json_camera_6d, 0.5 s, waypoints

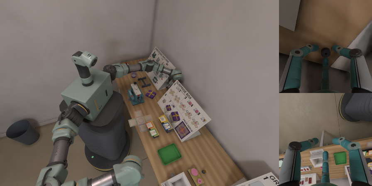R -40 442 658, -4 67 75, 35 -69 63, 44, tips 0 -30 146, 26 15 147, -26 15 147. L 337 -31 1371, -5 58 81, -98 -17 6, 44, tips 0 30 146, 26 -15 147, -26 -14 147. Base. Camera 1008, 4 -66 -75
{"right": {"position": [-0.040, 0.442, 0.658], "rotation": [-0.934, -0.292, 0.205, 0.354, -0.687, 0.634], "gripper": 0.044, "thumb": [0.000, -0.030, 0.146], "index": [0.026, 0.015, 0.147], "middle": [-0.026, 0.015, 0.147]}, "left": {"position": [0.337, -0.031, 1.371], "rotation": [-0.174, 0.796, -0.580, -0.983, -0.171, 0.060], "gripper": 0.044, "thumb": [0.000, 0.030, 0.146], "index": [0.026, -0.015, 0.147], "middle": [-0.026, -0.014, 0.147]}, "base": [0.000, 0.000, 0.000]}

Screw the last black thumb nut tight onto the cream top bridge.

{"right": {"position": [-0.040, 0.442, 0.658], "rotation": [-0.934, -0.292, 0.205, 0.354, -0.688, 0.634], "gripper": 0.044, "thumb": [0.000, -0.030, 0.146], "index": [0.026, 0.015, 0.147], "middle": [-0.026, 0.015, 0.147]}, "left": {"position": [0.338, -0.031, 1.371], "rotation": [-0.174, 0.796, -0.580, -0.983, -0.171, 0.060], "gripper": 0.006, "thumb": [0.000, 0.002, 0.138], "index": [-0.005, 0.003, 0.133], "middle": [0.005, 0.004, 0.132]}, "base": [0.000, 0.000, 0.000]}
